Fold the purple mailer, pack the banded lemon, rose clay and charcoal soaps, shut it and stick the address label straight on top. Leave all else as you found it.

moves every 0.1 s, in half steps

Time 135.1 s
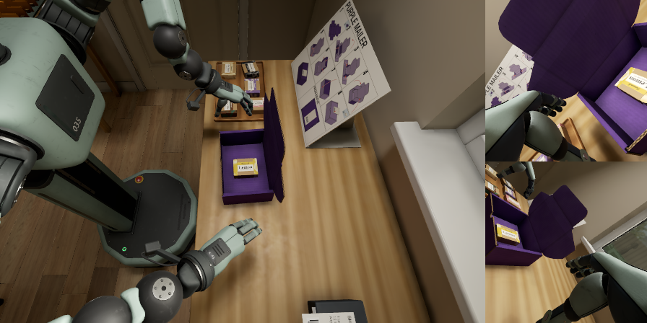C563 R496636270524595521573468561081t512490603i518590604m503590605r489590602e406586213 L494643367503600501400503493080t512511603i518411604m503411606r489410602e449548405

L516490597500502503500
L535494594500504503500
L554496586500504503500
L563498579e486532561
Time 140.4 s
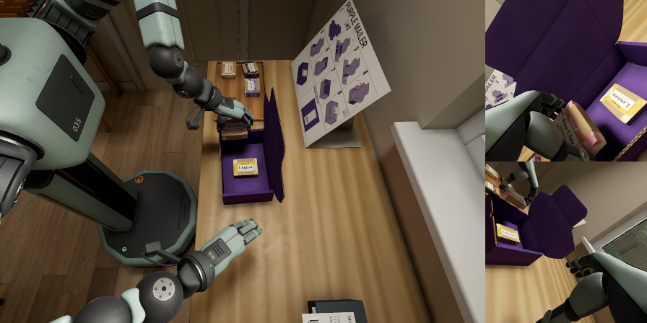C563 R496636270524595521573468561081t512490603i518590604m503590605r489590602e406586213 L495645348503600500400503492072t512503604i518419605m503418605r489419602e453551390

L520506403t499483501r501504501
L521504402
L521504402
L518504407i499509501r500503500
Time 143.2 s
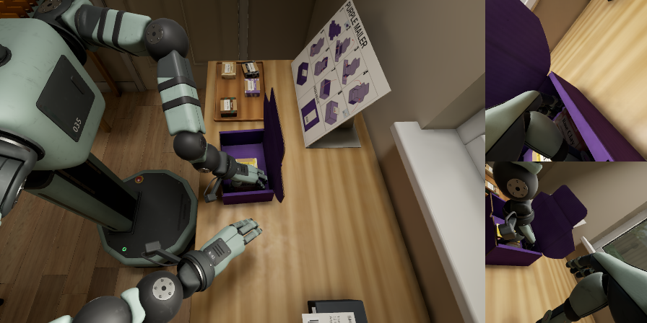C563 R496636270524595521573468561081t512490603i518590604m503590605r489590602e406586213 L504670315503600500400503492080t512511603i518412605m503410605r489411602e459584363

Lt501500500
hold
hold
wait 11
L497458506
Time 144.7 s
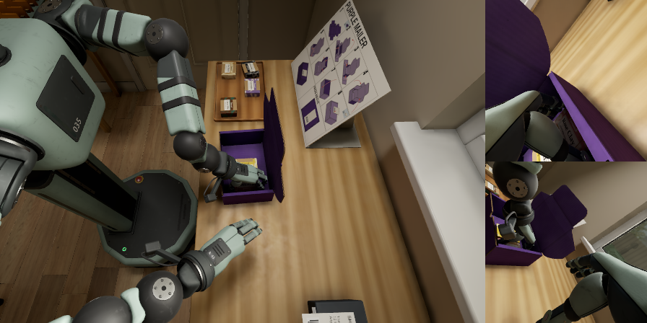C563 R496636270524595521573468561081t512490603i518590604m503590605r489590602e406586213 L504669315503600501400503492080t513511603i518414605m503410605r489410602e459584363

L496418507
L493400516
L490408529
L483434559500506500500
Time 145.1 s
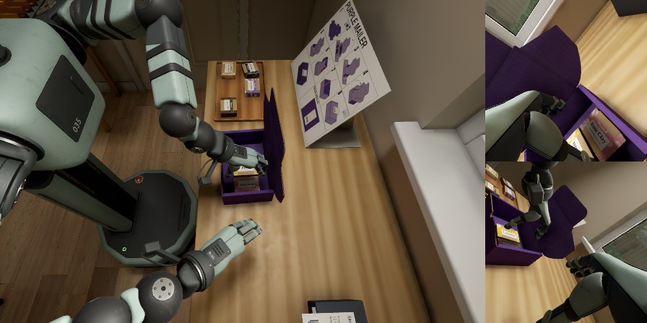C563 R496636270524595521573468561081t512490603i518590604m503590605r489590602e406586213 L503650319504600500400504492080t513511603i518414605m503410605r489410602e458571369

L476462587500514500500e510460600
L472478606500516500500e509472619
L472486608501514501500
L471488607501514501500
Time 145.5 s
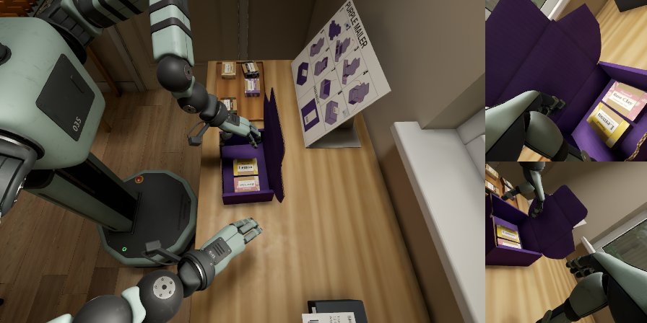C563 R496636270524595521573468561081t512490603i518590604m503590605r489590602e406585213 L498646341504600500400504503080t513511603i518414605m503410605r489410602e460564392

L472488606500516503500
L473486604499516501500
L475488608500516500500e456506632
L481490608500516500500e445518632
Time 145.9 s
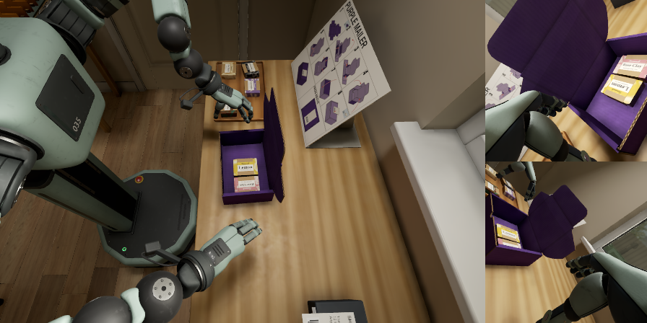C563 R496636270524595521573468561081t512490603i518590604m503590605r489590602e406586213 L493643363504600500401504515080t513511603i518413605m503410605r489410602e453562419

L489492608500518503500e432528631
L497492599500526503500e422536621
L504494592501534501500e418546607
L511496587500538500500
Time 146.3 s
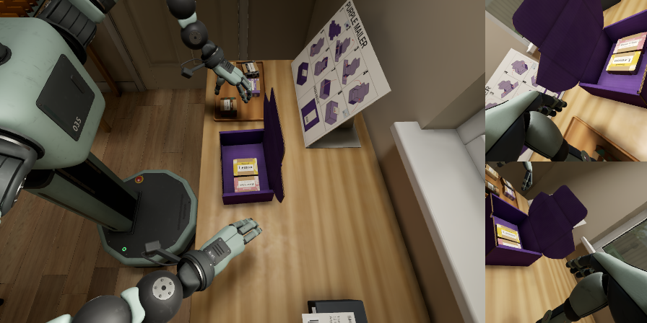C563 R496636270524595521573468561081t512490603i518590604m503590605r489590602e406586213 L493642383502600500406502534080t513511603i518413605m503410605r489410602e437569445

L517498587500538500500
L520498587500540500500
L521498586500540500500
L521500586501540501500
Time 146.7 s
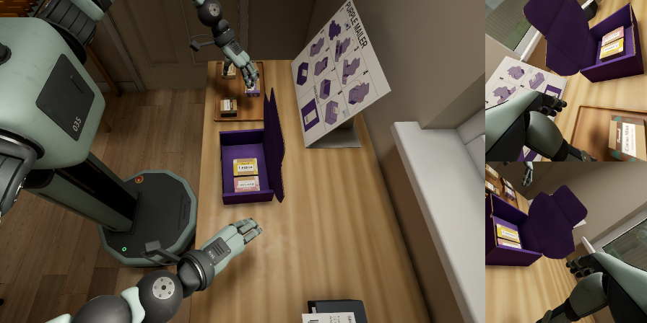C563 R496636270524595521573468561081t512490603i518590604m503590605r489590602e406586213 L497642402502600499419502559080t513511603i518413605m503410605r489410602e424576456

L522500584503538500500
L524500586501538499500
L522500584500538500500
L521500586501540501500
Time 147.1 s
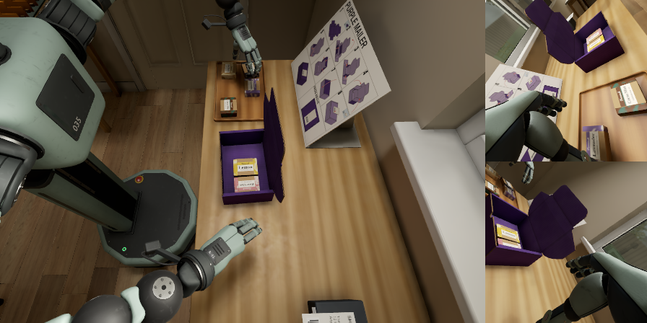C563 R496636270524595521573468561081t512490603i518590604m503590605r489590602e406586213 L503642420501600499439501579080t513511603i518413605m503410605r489410602e424577456

L521500586501540501500
L522498584501538501500
L522500584501538501500
L521500586500538500500
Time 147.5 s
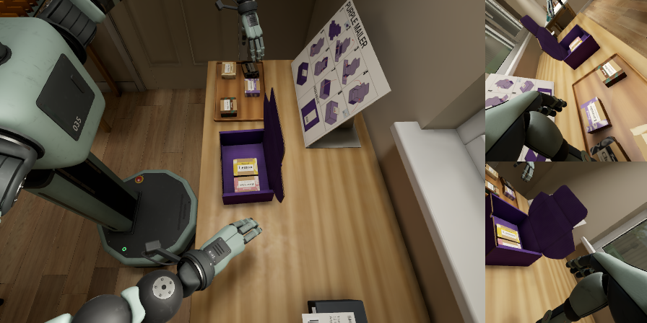C563 R496636270524595521573468561081t512490603i518590604m503590605r489590602e406586213 L508643438500600500464500593080t513511603i518412605m503410605r489410602e435574449

L521498580500536500500
L513494551500524500500
hold
hold
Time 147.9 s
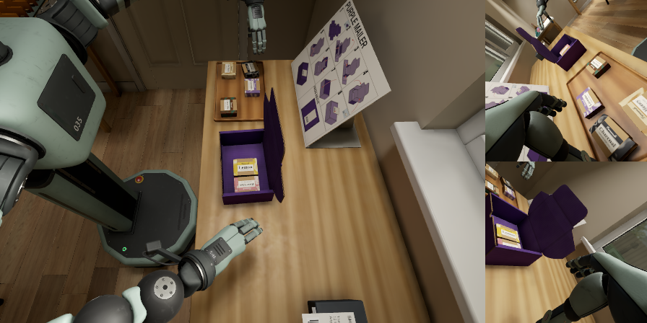C563 R496636270524595521573468561081t512490603i518590604m503590605r489590602e406586213 L510642446500600500477500597080t513511603i518412605m503410605r489410602e446578439

hold
hold
hold
L499500499
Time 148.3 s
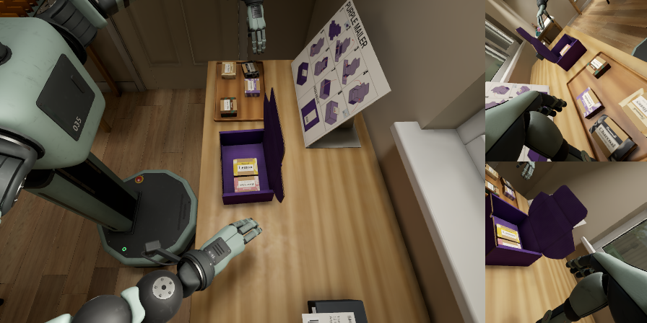C563 R496636270524595521573468561081t512490603i518590604m503590605r489590602e406586213 L510642446500600500477500597080t513511603i518412605m503410605r489410602e446578439

L497500497
hold
hold
hold
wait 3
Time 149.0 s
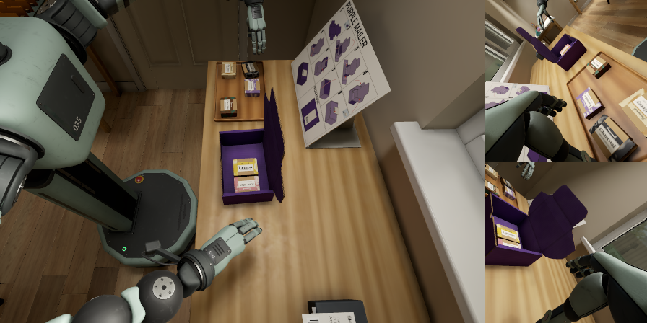C563 R496636270524595521573468561081t512490603i518590604m503590605r489590602e406586213 L510642446500600500477500597080t513511603i518412605m503410605r489410602e446578440

hold
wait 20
L494534500499500499500
L490568499496500499500
L489586500496502499500
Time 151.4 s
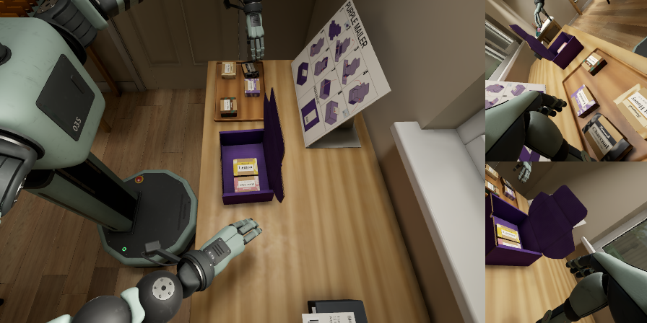C563 R496636270524595521573468561081t512490603i518590604m503590605r489590602e406586213 L509651446500600498477502597080t513511603i518412605m503410605r489410602e446582441

L490584502496502499500
L492568500
L496552499
L497544497
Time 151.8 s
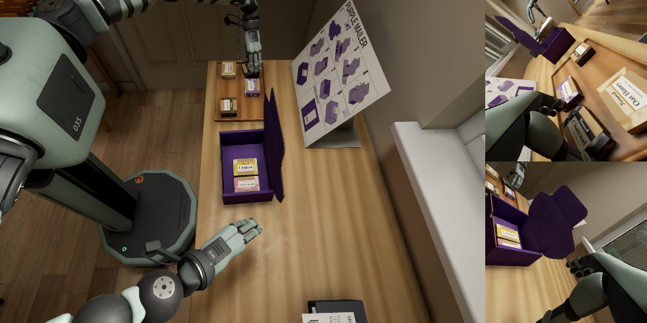C563 R496636270524595521573468561081t512490603i518590604m503590605r489590602e406586213 L508665446500600497478503597080t513511603i518412605m503410605r489410602e446592441

L496538499
L497524500
hold
hold
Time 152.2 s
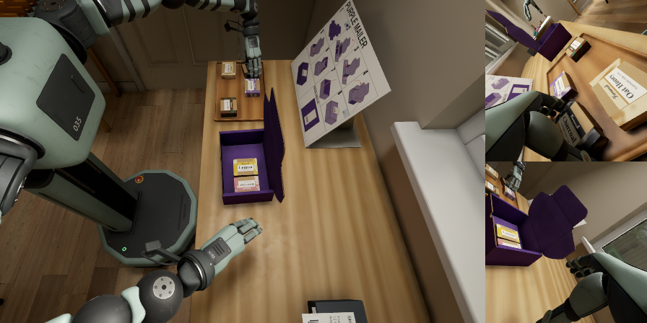C563 R496636270524595521573468561081t512490603i518590604m503590605r489590602e406586213 L508670446500600497478503597080t513511603i518412605m503410605r489410602e447596440

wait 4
Lt499499500
L496498499
hold
hold
L497498500t500501500
Lt500491502i500503501m500503500r500503500
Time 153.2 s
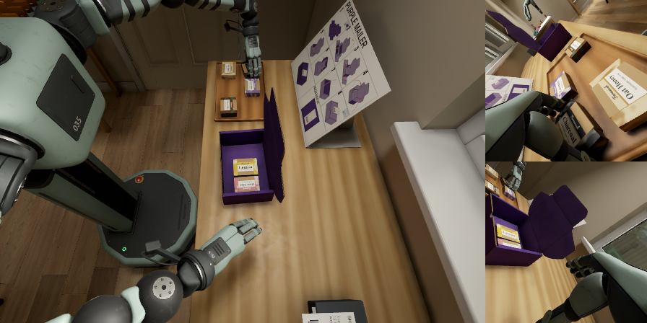C563 R496636270524595521573468561081t512490603i518590604m503590605r489590602e406586213 L508670446501600497478503597080t512510603i518412605m503410605r489410602e447596440

Lt501489502i500505501m500506500r500507500
Lt500491501i500505500m500509500r500510500
Lt500499500i500500499m500505500r500505500
Li500497499m500505500r500505500
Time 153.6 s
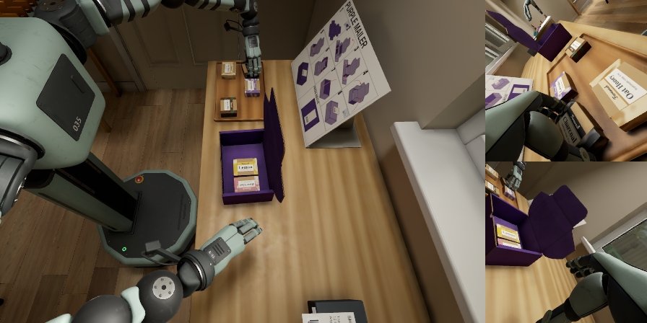C563 R496636270524595521573468561081t512490603i518590604m503590605r489590602e406586213 L508670446500600497478503597075t512505604i518416606m503418605r489418602e447596440

Lt500493501i500499500m500501500r500501500
Lt500486501i500502500m500502500
Lt500481501i500506501m500503500r500502500
L497486500e504496496
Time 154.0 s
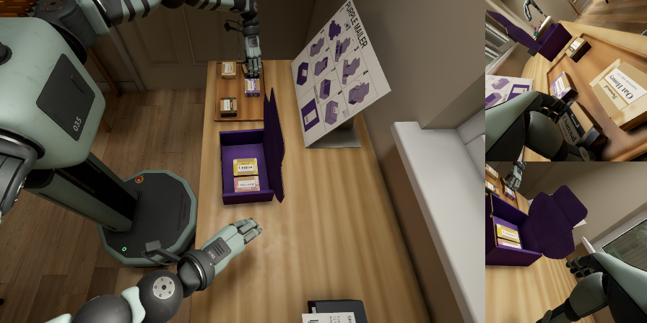C563 R496636270524595521573468561081t512490603i518590604m503590605r489590602e406586213 L508670446500600497478503597073t513502604i517416606m503417605r489418602e447596440

L496454499t500483501i500508502m500507500r501504501e499470501
L497426494
L494416489t499484501
L492422476500494500500
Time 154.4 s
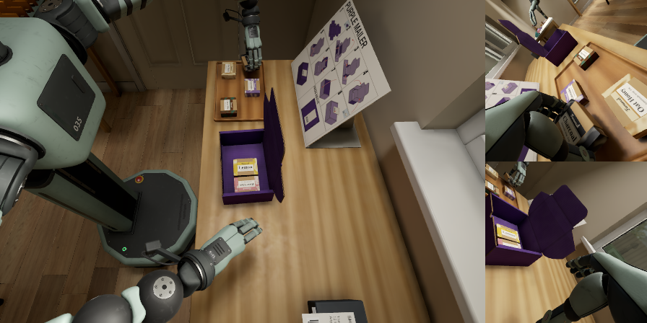C563 R496636270524595521573468561081t512490603i518590604m503590605r489590602e406586213 L508658445501600497478503597072t513502604i518416606m503418605r490418602e445586442

L487442458500480500500
L481462441500470500500
L478476427500464500500
L476484417500462500500
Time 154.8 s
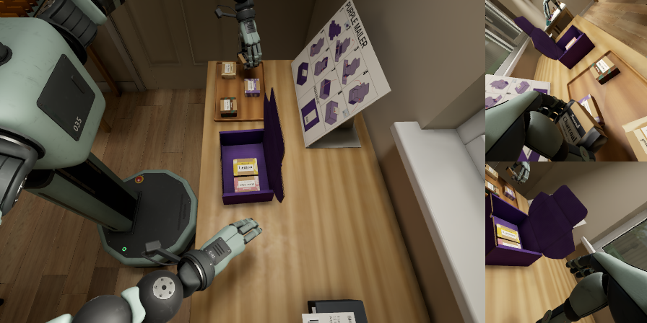C563 R496636270524595521573468561081t512490603i518590604m503590605r489590602e406586213 L505649434501600497460503591072t513503604i518417606m503418605r490418602e432578452

L478488413500462500500
L478490413500462500500
L478490413500462500500e474518516
L475490413499462499500e482512510
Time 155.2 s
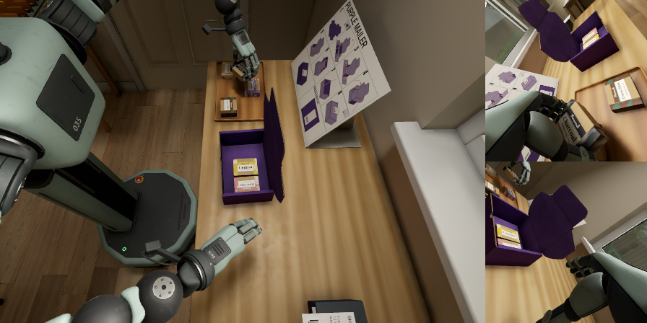C563 R496636270524595521573468561081t512490603i518590604m503590605r489590602e406586213 L501647416502600498436503576072t513503604i518417606m503418605r490418602e423581458

L475492416499462499500e496500502
L478490416500462500500e511490494
L478490413500462500500e531486482
L478492413500462500500
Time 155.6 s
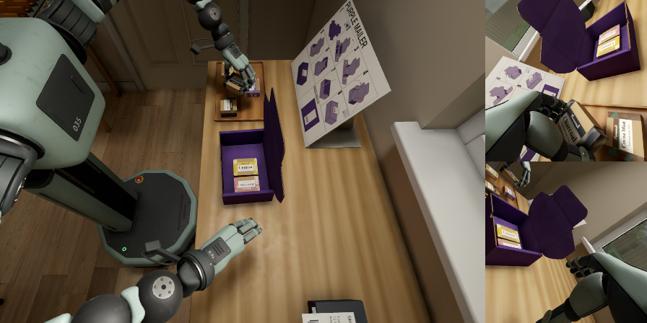C563 R496636270524595521573468561081t512490603i518590604m503590605r489590602e406586213 L496645398503600498417503556072t513503604i518417606m503418605r490418602e424580457

L479492414500460500500
L482492414500460500500
L486494416500460500500t498482500i500507501m501506500r500502500
L493496414500462500500
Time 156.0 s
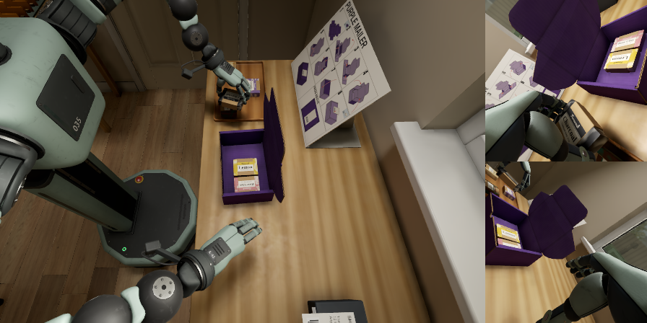C563 R496636270524595521573468561081t512490603i518590604m503590605r489590602e406586213 L492644380503600499405503530072t513502604i518417606m503418605r490418602e439571445

L501498405500466500500e591462374
L511502398500468500500e585472357
L518506393500470500500t500483501r500504501e572484348
L525508395499472499500e550486344
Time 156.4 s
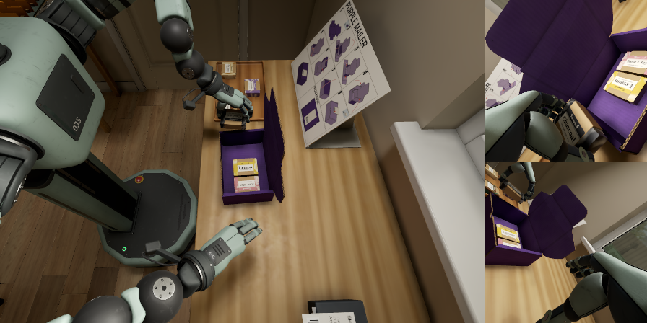C563 R496636270524595521573468561081t512490603i518590604m503590605r489590602e406586213 L495645359503600500400503507072t512502604i518417606m504418605r490417602e456565416

L527512396499472499500e529488343
L524508416500476500500
L511502453t501483501r500503500
L502500489499496499500
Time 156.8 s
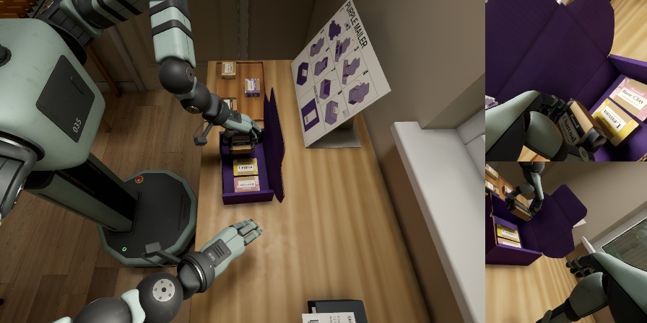C563 R496636269524595521573468560081t512490603i518590604m503590605r489590602e406586213 L500647341503600501400503492072t512502604i518417606m504418605r489418602e459564391

L497500506
hold
hold
L502524513
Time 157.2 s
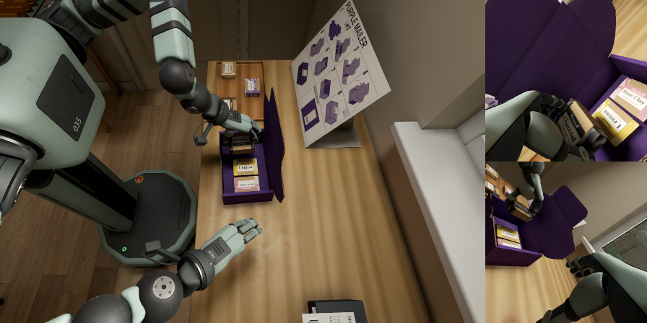C563 R496636270524595521573468561081t512490603i518590604m503590605r489590602e406586213 L500647341504600500400504491072t513502604i518417606m504418605r489418602e460564391

L507552528500502500500
L507564531
L505558524
L500552514
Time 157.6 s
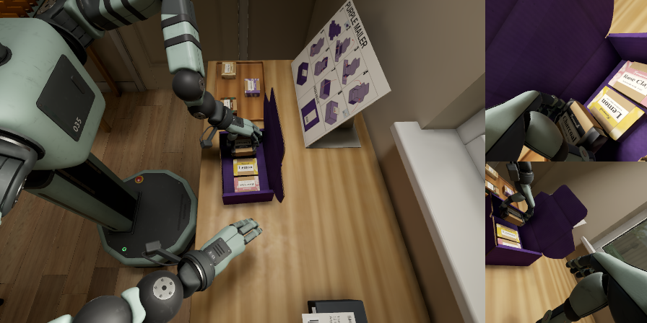C563 R496636270524595521573468561081t512490603i518590604m503590605r489590602e406586213 L501659346503600500400503492072t513502604i518417606m504418605r489418602e462571394

L497546506
L497544500
L499542501t500487501i500505501m500505500
L497528500t500496500i500502500m500502500r500501500
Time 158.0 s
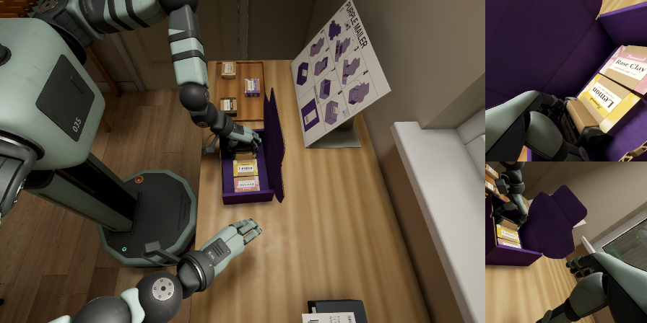C563 R495636270524595521573468561081t512490603i518590604m503590605r489590602e406586213 L502668347504600500400504492073t512502604i517416606m504418605r489420602e464577392

Lt501500500i501500500m499500500r500498500
Lt501500500m500499500r500497500
Lt501501500i500500501r500498500
Lm500499500r500498500
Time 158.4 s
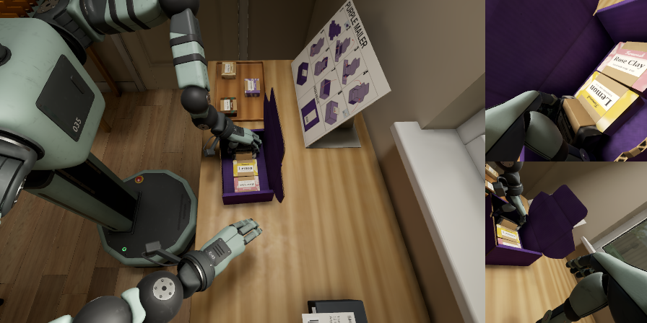C563 R496636270524595521573468561081t512490603i518590604m503590605r489590602e406586213 L502670347504600500400504492077t512505604i518413605m504417605r489416602e464578392

Lt501502500i500499500m500497500r500497500
Lt501507499m500494500r500494500
Lt501508498i500501500
Li500501500
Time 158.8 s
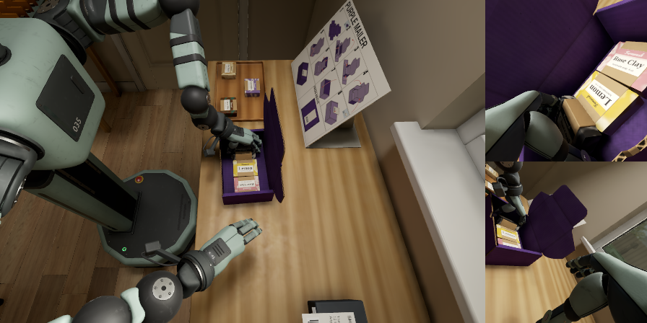C563 R496636270524595521573468561081t512490603i518590604m503590605r489590602e406586213 L502670347504600500400504492080t513511603i518411604m504411605r489411602e464578392

Lt500501500m499499500
Lt499499501
hold
hold
hold
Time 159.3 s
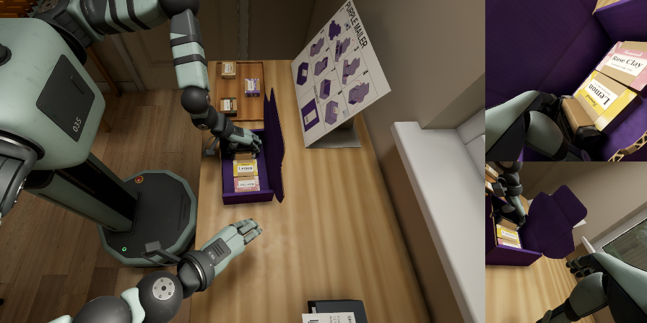C563 R496636270524595521573468561081t512490603i518590604m503590605r489590602e406586213 L501670347503600500400503492080t512511603i518411604m503410605r489410602e464578392

Lt500499500
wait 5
L499500504
hold
hold
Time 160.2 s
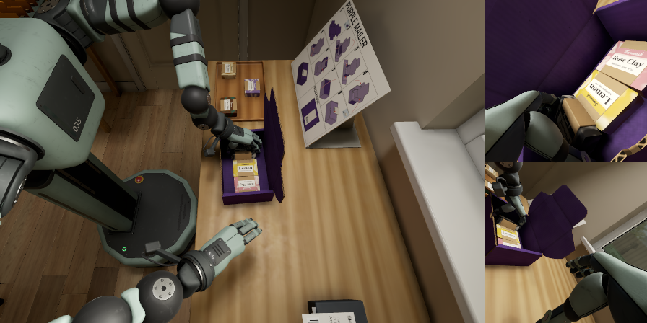C563 R496636270524595521573468561081t512490603i518590604m503590605r489590602e406586213 L502670347504600500400504492080t512511603i518411604m503410605r489410602e464578392

hold
hold
R507490510506514505500i500499500m500499500r500499500 L497452500e495476509
R515482517512526511500t500501501i500498501r500498500 L497406497e486446515
R519476521515530517500t500505502i500497501m500498500e530478509 L494392500
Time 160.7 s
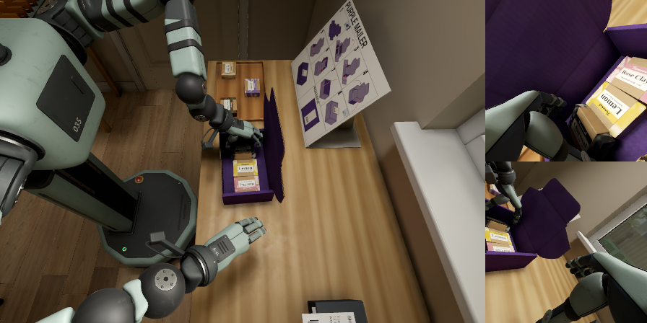C563 R498634272522595523581469550081t512490603i518588604m503589605r489589603e408584213 L501658346504600500400504492080t512511603i518411604m503410605r489410602e462572394

R519476521515532517500t500501501i500499501e533478512 L489406503500498500500
R520478519516532515500r500499500e533474515 L482418516494490500500
R520476519515530514500t500499500m500499500 L474432528487484502500e468440531
R516478518513526512500 L471446536483480501500e469448536
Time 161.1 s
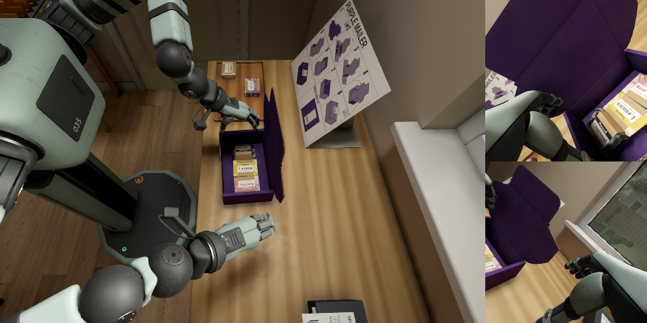C563 R503629275516594529593475527081t512491604i518586605m503588605r489588603e414579216 L497642350503600494401502484080t512511603i518411604m503410605r489410602e457560399

R512482517512524511500t500501501i499500500m500499500 L473456538483478501500e474464539
R512484514510522510500t500504501r500499500 L479464537483476501500e476470538
R513486512509520511500t500509502i500497501m500498500 L483466536482476502500e471466533
R513486512509520511500t500499500i500501500m500499500 L485468533482478502500
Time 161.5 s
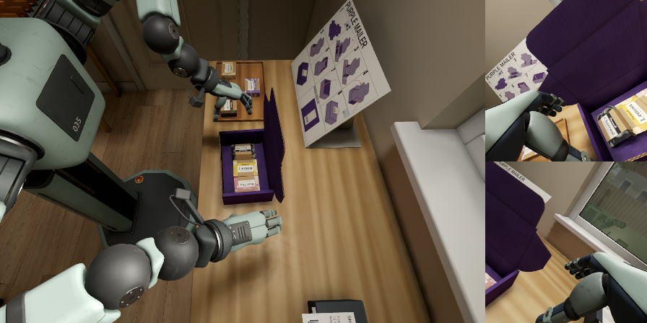C563 R506626278514593534598481510076t512497605i517584606m503586605r489587603e418574218 L493634357505598482406499467080t512511603i518411604m503410605r489410602e451552407

R513484515512522511500t500498500m500499500 L490468534483478501500
R515480517513526512500i500501499r500499500 L495464537482476502500
R518480519513528515500i500501500m500499500 L501458540479472502500t500497501i500502501m500503500r500502500
R519478521513530515500t500503501r500499500 L506458541477470501500t500500501i500500501m500500501r501500500
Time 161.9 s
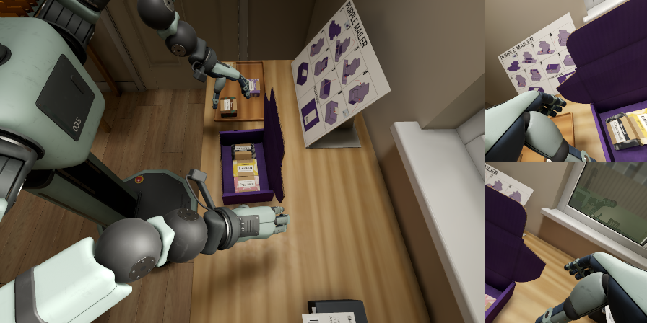C563 R509623281512591540599491490078t512493604i517584606m503586605r489586603e424568223 L493626364508595469413491451080t512510603i518412604m503412605r489411602e446549417

R519478521515532514500t500508502i501500500m500498500r500498500 L507460539476468499500t500498501i500502501m500502500r500502500
R519478518516532515500t500501500i500501500 L508464535477470501500t501500500i500499500m500499500r500499500
R519478518516532515500t500502501 L511464532477472501500t500499500i500499500
R519478518515530517500t500510501i500496501m500497500 L514468526479474502500i500499500m500499500r500499500
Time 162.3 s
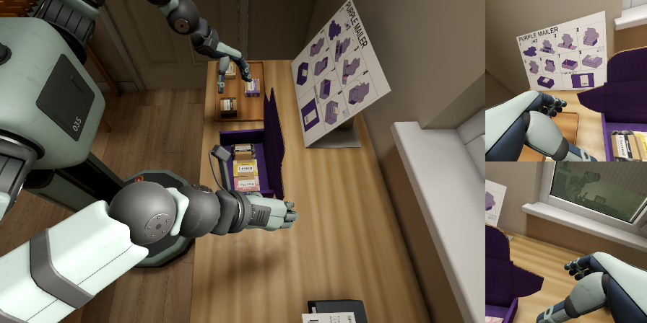C563 R514618285513587548594504467074t512497605i517584606m503584605r489584602e430562229 L496619371516588456426481436080t513509604i518412604m503411605r489411602e440548426

R518478519515530517500t500499499i500500499m500499500r500499500 L515470522480476501500t500499500i500501500m500501500r500502500
R519478521515532517500t500497499i500502499 L522472518483478501500
R519478518515532514500t500503500i500499500m500497500r500498500 L532474513486480500500t500497501i500501500m500502500
R519478518515532514500t500497499i500503499m500499500 L544474509486482500500t500497501i500499500m500501500r500503500
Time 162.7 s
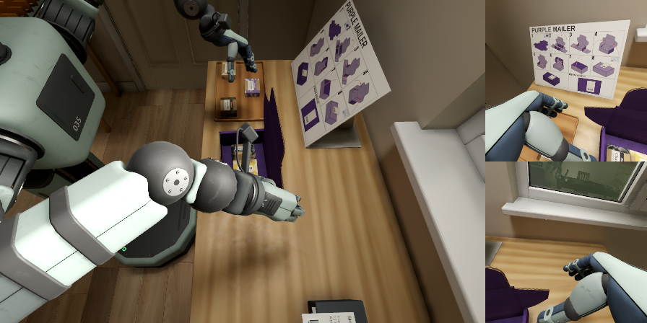C563 R519613289515583554583519448067t512501606i517579607m503581605r489583602e436556237 L502613374523583449437472428080t513507604i517416606m503413605r490413602e438548429

R519480518516530515500t500498499i500502499m500499500r500498500 L553478505487484502500t500490502i500501500m500502500r500505500
R518478519515530517500t500496499i500503498 L564480502489484500500t500497500i500497499r500501500
R516480518513528515500i500503498 L565484501490486499500t500498500i500501500m500505500r500503500e527512474
R510486512509518508500i500503498 L542488499t500495501i500503501m500503501e521512484
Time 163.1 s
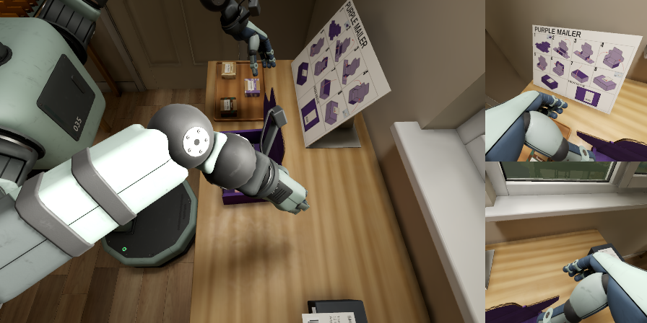C563 R523609293518579559568534435070t512497605i517579607m503581605r489582602e441553245 L516609374528578445445466424073t513502605i517416606m503416605r490417602e441550425

R502496504503508503500i500504498 Lt500479501i500513502m500507501
Rt500504501i500506499m500499500 L497496500t500501500i500501500m500502500
Rt501512501i500502500m500497500 L494498500t500499500i500498500
Rt500499500i501504499m500501500 Lt500491499i500503500m500504499
